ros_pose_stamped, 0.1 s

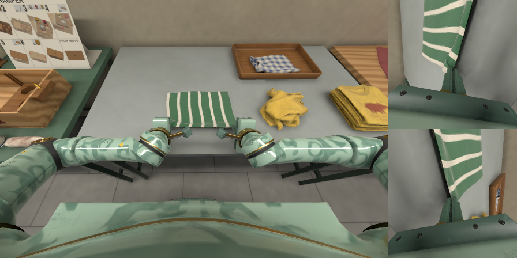R 430 -167 825, 72 -1 -70, 70 1 72, 2. L 432 101 826, 71 -1 -70, -70 0 -71, 3. Base. Head 0 60. Camera 168 0 1271, 50 0 -87, 0 -100 0
right_pose: {position: {x: 0.4302, y: -0.1666, z: 0.8253}, orientation: {x: 0.649, y: 0.653, z: 0.270, w: 0.280}}
right_gripper: {position: 0.0023}
left_pose: {position: {x: 0.4320, y: 0.1010, z: 0.8257}, orientation: {x: -0.651, y: 0.654, z: -0.276, w: 0.268}}
left_gripper: {position: 0.0031}
base: {forward: 0.0000, left: 0.0000, turn_left: 0.000}
head: {pan: -0.001, tilt: 1.050}

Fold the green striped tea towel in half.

right_pose: {position: {x: 0.4304, y: -0.1676, z: 0.8256}, orientation: {x: 0.648, y: 0.652, z: 0.272, w: 0.283}}
right_gripper: {position: 0.0173}
left_pose: {position: {x: 0.4323, y: 0.1011, z: 0.8262}, orientation: {x: -0.652, y: 0.654, z: -0.275, w: 0.269}}
left_gripper: {position: 0.0074}
